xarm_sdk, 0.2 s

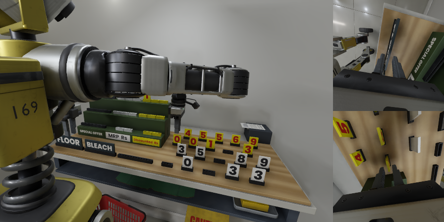R 427 -326 97, 0 0 -100, -99 17 0, 22. L 329 157 93, 0 0 -100, 98 -17 0, 22. Base. Camera -298 -344 399, 96 10 -28, 11 -99 2
right.set_servo_cartesian([427.1, -326.3, 97.0, 179.9, 0.0, -99.7])
right.set_gripper_position(168)
left.set_servo_cartesian([328.7, 156.8, 93.2, 180.0, -0.2, 80.0])
left.set_gripper_position(168)
base.move(0.0, 0.0, 0.0)

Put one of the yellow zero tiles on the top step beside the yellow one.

right.set_servo_cartesian([427.1, -327.1, 92.9, 180.0, -0.1, -99.8])
left.set_servo_cartesian([328.7, 156.8, 93.2, 179.9, -0.2, 79.9])
